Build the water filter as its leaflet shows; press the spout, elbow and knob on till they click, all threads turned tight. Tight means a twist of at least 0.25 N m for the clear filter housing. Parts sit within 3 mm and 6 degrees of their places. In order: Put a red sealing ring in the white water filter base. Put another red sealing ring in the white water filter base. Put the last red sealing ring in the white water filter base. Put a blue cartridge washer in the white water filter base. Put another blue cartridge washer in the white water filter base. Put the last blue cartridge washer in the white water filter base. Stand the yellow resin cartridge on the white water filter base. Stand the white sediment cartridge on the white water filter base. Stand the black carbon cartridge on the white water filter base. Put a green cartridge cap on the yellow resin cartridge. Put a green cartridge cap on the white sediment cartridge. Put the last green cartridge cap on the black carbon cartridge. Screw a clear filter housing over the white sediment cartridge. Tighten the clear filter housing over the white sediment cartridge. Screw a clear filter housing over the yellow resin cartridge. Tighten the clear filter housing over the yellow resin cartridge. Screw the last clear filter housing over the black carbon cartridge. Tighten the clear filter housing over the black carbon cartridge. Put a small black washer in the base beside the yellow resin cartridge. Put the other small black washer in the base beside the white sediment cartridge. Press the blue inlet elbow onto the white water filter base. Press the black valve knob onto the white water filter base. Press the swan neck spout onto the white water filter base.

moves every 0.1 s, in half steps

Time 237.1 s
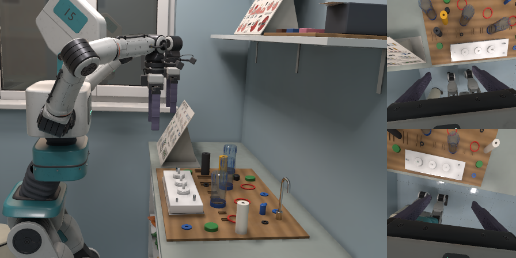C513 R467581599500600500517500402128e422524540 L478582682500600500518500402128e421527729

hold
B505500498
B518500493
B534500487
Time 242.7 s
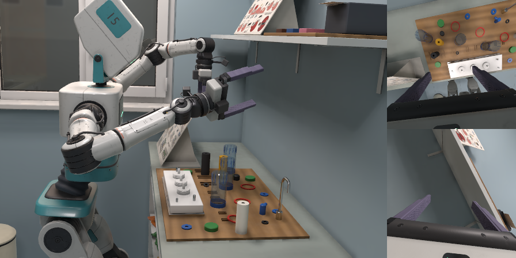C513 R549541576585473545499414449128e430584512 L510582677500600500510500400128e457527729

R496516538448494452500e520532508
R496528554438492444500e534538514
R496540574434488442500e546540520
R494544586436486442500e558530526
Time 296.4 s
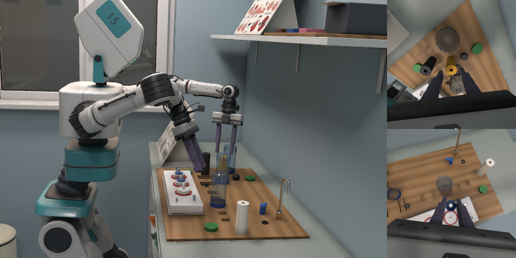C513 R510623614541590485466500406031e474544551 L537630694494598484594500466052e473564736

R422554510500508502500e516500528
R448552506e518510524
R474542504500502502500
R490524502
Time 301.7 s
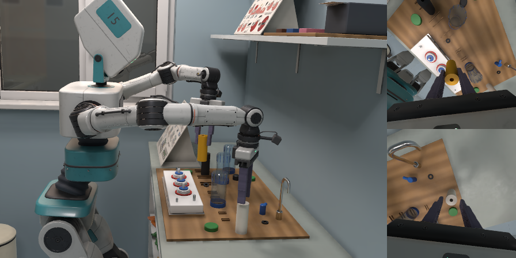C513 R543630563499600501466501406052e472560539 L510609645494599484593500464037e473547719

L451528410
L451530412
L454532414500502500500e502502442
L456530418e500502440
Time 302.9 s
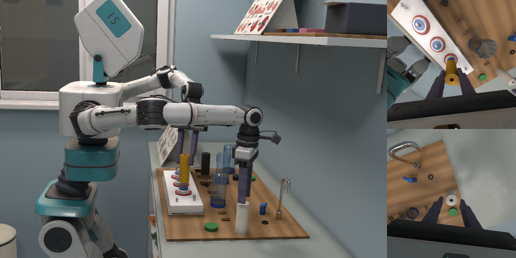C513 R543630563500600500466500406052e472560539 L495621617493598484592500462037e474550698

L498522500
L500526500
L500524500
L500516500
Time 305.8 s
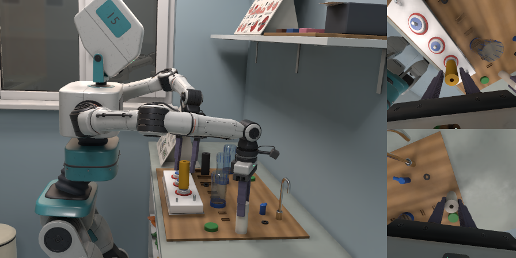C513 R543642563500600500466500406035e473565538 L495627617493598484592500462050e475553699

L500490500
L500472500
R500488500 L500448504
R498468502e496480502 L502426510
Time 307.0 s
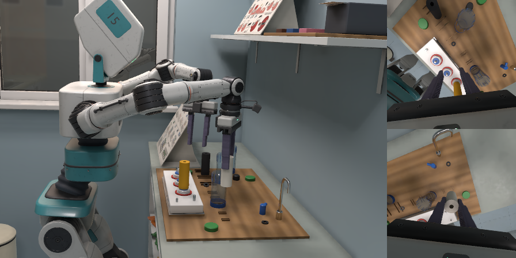C513 R531611585501600500465500406035e470549542 L506611652496599490593500463050e471545723

R449474592e506474526 L531520596506498498500
R449482594e508476530 L533522596506498498500
R447488594502502502500e510476534 L531524594506498498500
R447492596 L531524594506498498500
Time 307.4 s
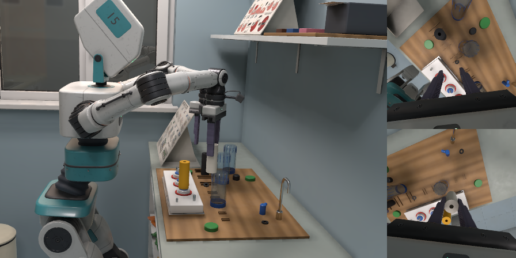C513 R517606609500600500464500407035e471543548 L514616676498600494594500465050e468548736

R447498596 L531524594506498498500
R449502596500502500500 L531526594506498498500
R449506594 L529526592506500498500
R447512594e514480560 L529526590506500498500
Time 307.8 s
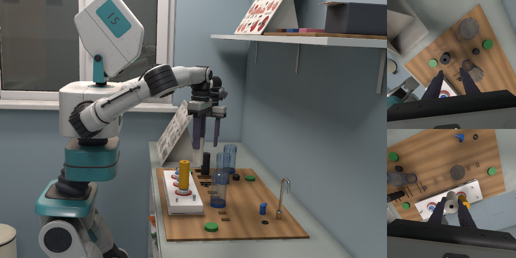C513 R507607628500600499463499407035e475539560 L520621694499600497594500465050e464552746

R449518594e512482566 L524524576504498498500
R449520594502502500500e512488568 L518518556504498498500
R449526590e514496570 L512510534
R452534586e512500572 L504502514
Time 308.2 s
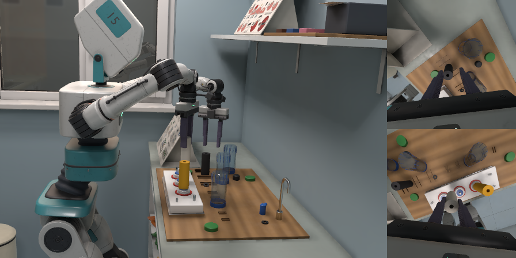C513 R494613651500600499462499407035e478536576 L524625707500600500594500466050e463555750

R462540570e510506562 L500500502
R474540546e508510542
R488528522
R496512508
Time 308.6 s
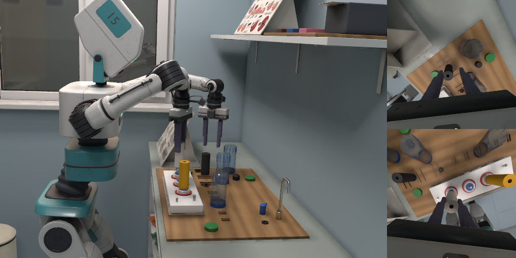C513 R489620660500600500462500407035e480538587 L524625708500600500594500466050e462555750

hold
L500500500
hold
R500504498
R502510498
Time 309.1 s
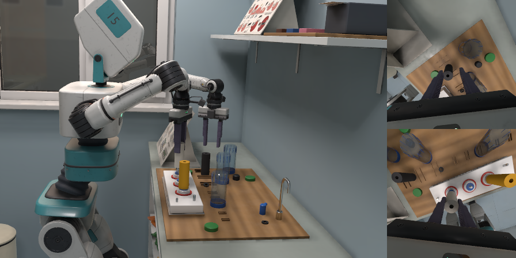C513 R489621660500600500462500407035e480538587 L524625707500600500594500466050e462555750

R502518500
R500526500
R500526500
R500520500
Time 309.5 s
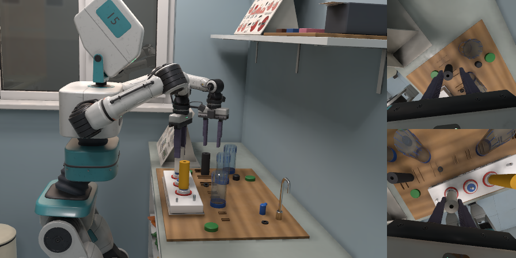C513 R489626660500600500462500407035e482540587 L524625707500600500594500466050e462555750

R500512500
R500506500
hold
hold
R500502500500500500515
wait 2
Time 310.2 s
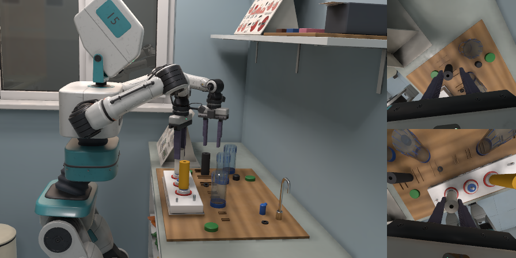C513 R489627660500600500462500407035e482541587 L524625707500600500594500466050e462555750

hold
hold
hold
R500488500
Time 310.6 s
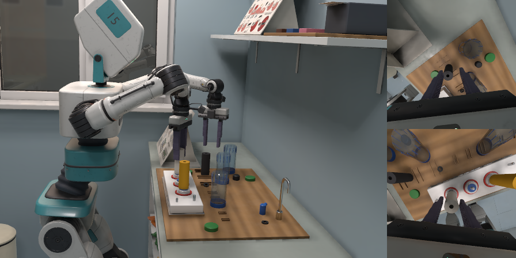C513 R489627660500600500462500407050e482541588 L524625707500600500594500466050e462555750

R500468500
R502442496 L494504496
R504418488e480466484 L482514488
R510414470e478466468 L476520482500500500503
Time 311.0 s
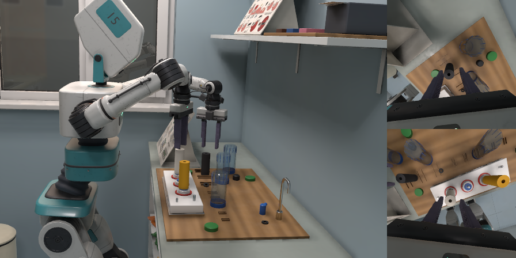C513 R490612658501600500462500407050e479536585 L521627706500600500594500466050e462555751

R518426444e480478446 L474520482
R526450422e484492430 L480516486
R529482408e488506418
R531508402498498500509e488516416 L498502498
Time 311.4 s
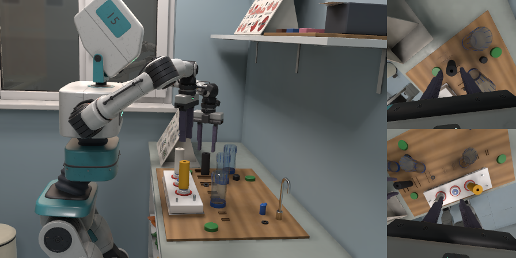C513 R496604640500600500462501407050e475534570 L518630703500600500594500466053e461556752

R531526402e488526418
R531536404e486532422
R529542406500498500500e484536426
R527546408e482538432
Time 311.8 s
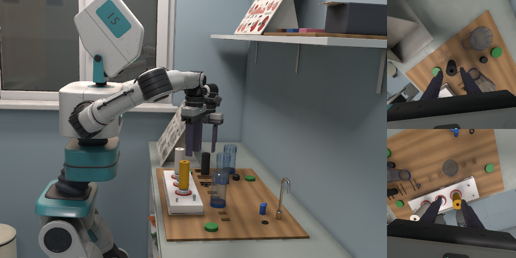C513 R502611621500600501464501407059e472541552 L518630703500600500594500466053e461556752

R527548410e480538438
R530552412e480538444
R530556414498498500500e480540450
R528556414e478540454
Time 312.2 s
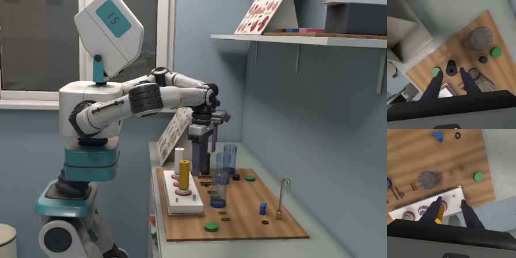C513 R509624599500600500465500406059e467550538 L518630703500600500594500466053e461556752

R528558416e476538458
R528560416e476536462
R528560416
R526560418500498500500
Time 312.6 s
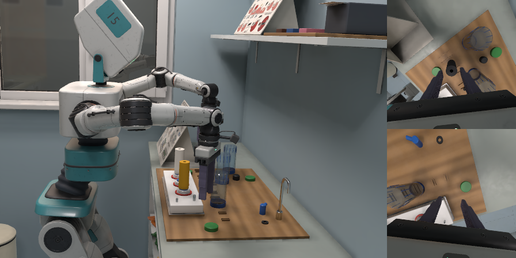C513 R515638580500600500465500406059e462559529 L518630703500600500594500466053e461556752

R526562422
R522554434
R516540450
R510524470
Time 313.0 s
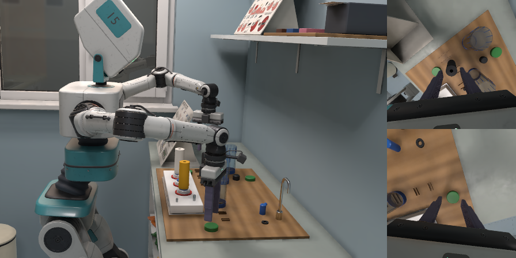C513 R519648567499600501466500406059e458565525 L518630703500600500594500466053e461556752

R504510488
R502500498
hold
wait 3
R500498502
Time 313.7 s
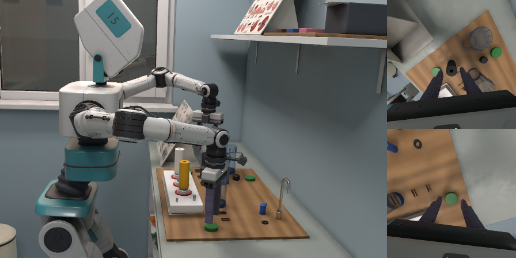C513 R519649566500600500466500406059e458566525 L518630703500600500594500466053e461556752

hold
hold
hold
L500510500
L502524502
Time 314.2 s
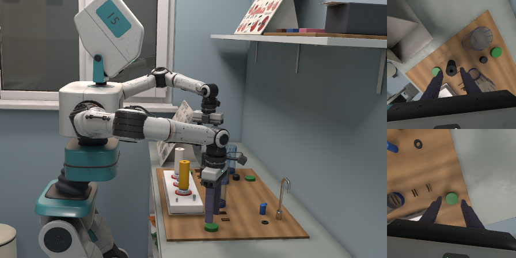C513 R519649566500600500466500406059e458566525 L518631703500600500594500466053e462556752

L502540502
L500546502e504514500
L500540500
L500528500
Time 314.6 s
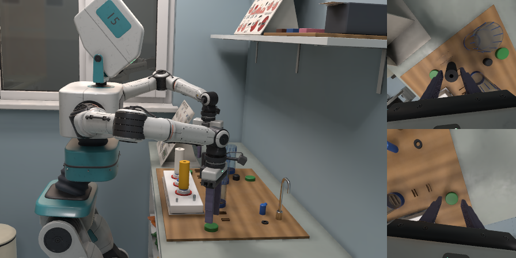C513 R519649566500600500466500406059e458566525 L518640704500600500594500466053e463559752

L498516500
hold
L500500500
L500500500500500500475
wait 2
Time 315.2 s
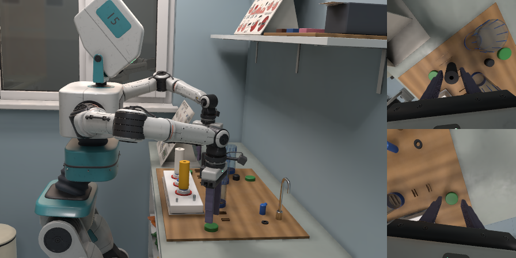C513 R519649566500600500466500406059e458566525 L518642704500600500594500466053e463560752

hold
hold
hold
hold
hold
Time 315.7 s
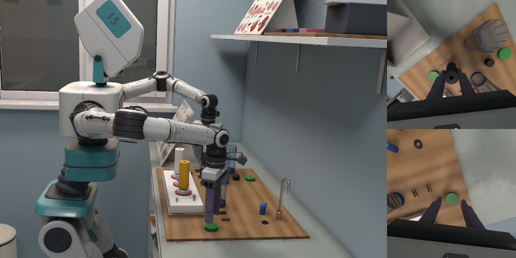C513 R519649566500600500466500406059e458566525 L518642704500600500594500466036e463560752

L500478496500500500490
L498454492
L492430478
L486414462
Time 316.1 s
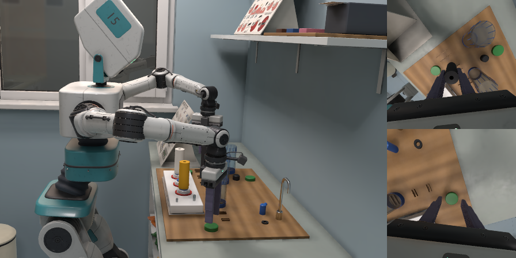C513 R519649566500600500466500406059e458566525 L517630700500600500594500466036e462557752

L480410448500502500500
L476414438e502452468
L472420430e504452460
L470426426500502500500e506458454
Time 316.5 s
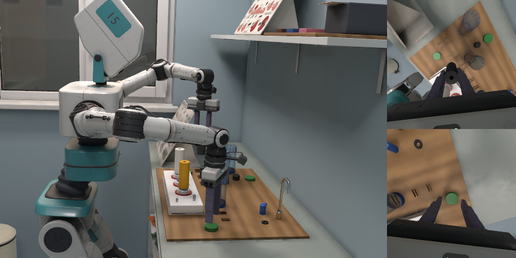C513 R519649566500600500466500406059e458566525 L512614688500600500594500465035e463546745

L468434420e506462450
L468440416e508464444
L465448412498502500500e508468440
L463458408e508472436
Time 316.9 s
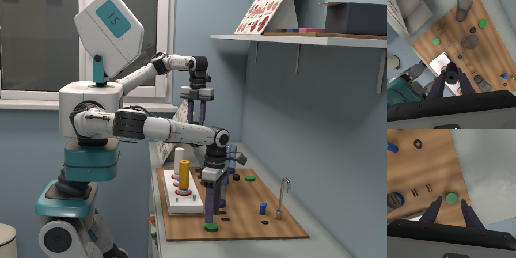C513 R519649566500600500466500406059e458566525 L503599667500600500593500464035e464538732

L461474404500502500500e510478430
L461492402e510484428
L463522408498502500500e512498436
L470550418e516512444
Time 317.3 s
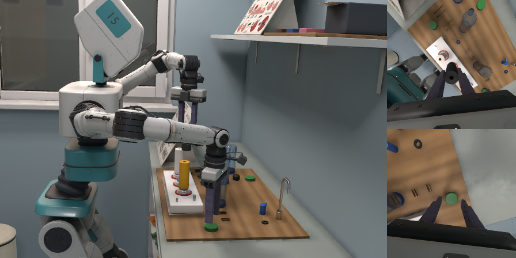C513 R519649566500600500466500406059e458566525 L496599648500600501593500463035e466535717

L478576442e520524460
L486588464e520530476
L492578484498502500500e516526490
L498556496
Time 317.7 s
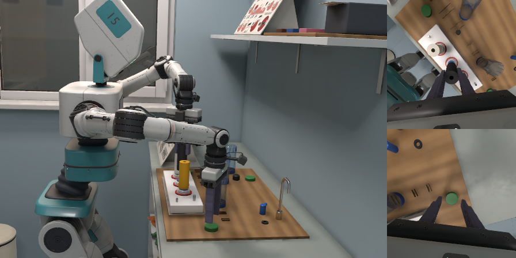C513 R519649566500600500466500406059e458566525 L492617639500600500592500461035e470540710

L500528500
hold
hold
hold
L500506500
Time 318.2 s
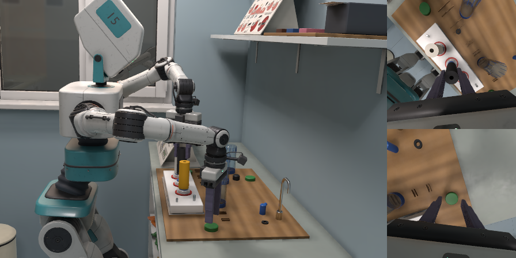C513 R519649566500600500466500406059e458566525 L492620639500600500592500462035e471542710

L500514500
L500522500
L500526500
L500524500
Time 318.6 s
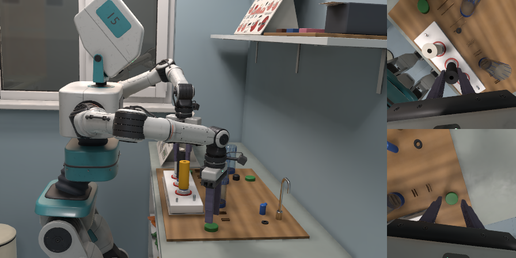C513 R519649566500600500466500406059e458566525 L492625639500600500592500461035e472544710

L500518500
hold
L500502500
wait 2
R498510500 L500502500500500500515
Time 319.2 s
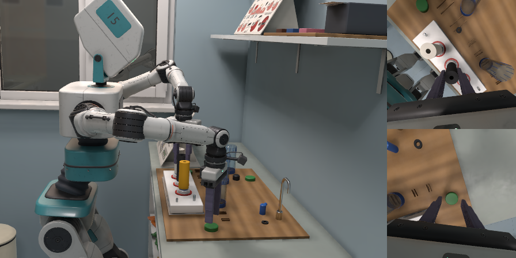C513 R519649566500600500466500406059e458566525 L492626639500600500592500461035e472545710

R498518500
R498528500e506500504
R500534500
R500530500
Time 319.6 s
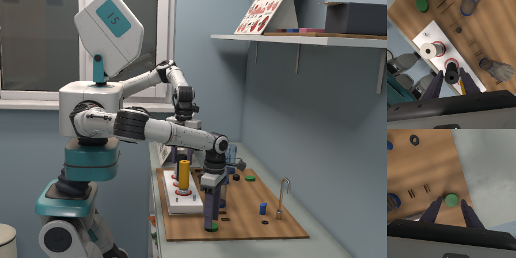C513 R519654566500600500466500406059e459567525 L492627639500600500592500461050e472545710

R500522500
R500510500
R500504500
hold
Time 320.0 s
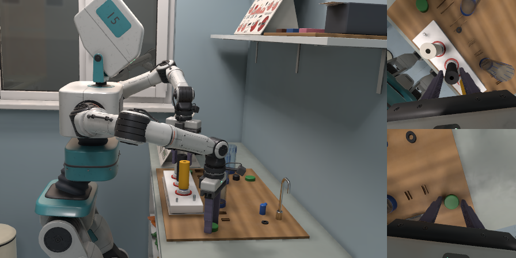C513 R519657566500600500466500406059e460568526 L492627639500600500592500461050e472545710

R500500500500500500476
hold
hold
hold
